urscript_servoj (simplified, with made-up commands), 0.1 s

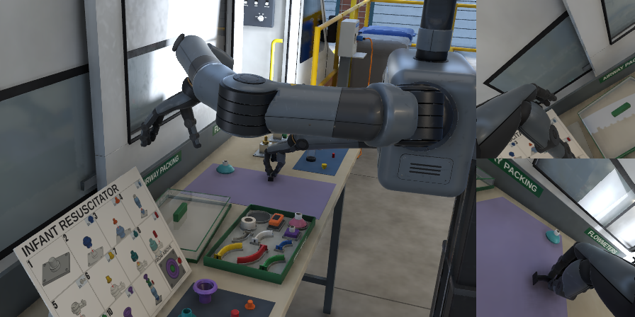R joints -17 43 7 88 33 -35 17, 451 -602 879, 11 -5 -99, 92 -36 12, 1, tips 17 38 123, 24 55 125, 6 55 124, -13 41 60. L joints 85 44 -68 89 -119 77 -115, 607 -8 1181, 0 0 -100, -100 0 0, 96, tips 17 13 122, 29 -106 123, 6 -107 125, -18 -107 121. Torso joints 799. Camera 185 1162 1624, 20 -91 -37, -97 -23 3
right: servoj([-0.2937, 0.7546, 0.1282, 1.5434, 0.5732, -0.6113, 0.2978])
right: rq_move(254)
right: set_thumb([0.017, 0.038, 0.123])
right: set_index([0.024, 0.055, 0.125])
right: set_middle([0.006, 0.055, 0.124])
right: set_ring([-0.013, 0.041, 0.060])
left: servoj([1.4900, 0.7686, -1.1925, 1.5500, -2.0840, 1.3487, -2.0138])
left: rq_move(0)
left: set_thumb([0.017, 0.013, 0.122])
left: set_index([0.029, -0.106, 0.123])
left: set_middle([0.006, -0.107, 0.125])
left: set_ring([-0.018, -0.107, 0.121])
set_torso([0.799])

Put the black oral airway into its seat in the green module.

right: servoj([-0.3157, 0.8543, 0.0850, 1.5802, 0.7499, -0.5833, 0.1733])
right: rq_move(255)
right: set_thumb([0.019, 0.054, 0.117])
right: set_index([0.023, 0.045, 0.122])
right: set_middle([0.006, 0.049, 0.121])
right: set_ring([-0.013, 0.041, 0.058])
left: servoj([1.4901, 0.7676, -1.1927, 1.5489, -2.0842, 1.3486, -2.0141])
